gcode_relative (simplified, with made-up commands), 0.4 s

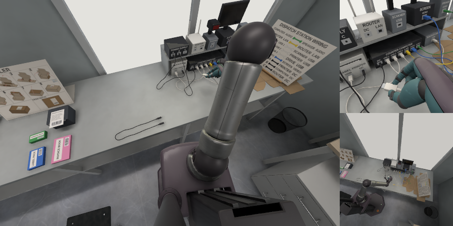R 598 -177 157, 35 57 -74, 85 -53 -1, 4, tips 16 33 124, 16 58 125, 7 45 63, -11 43 56, -22 42 51. Base. Head -6 61. Camera 8 145 750, 48 -5 -87, -11 -99 0

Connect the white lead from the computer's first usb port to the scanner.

G91 G1 X69.3 Y-52.1 Z27.7 A0.3 B0.2 C-21.4 S0.0
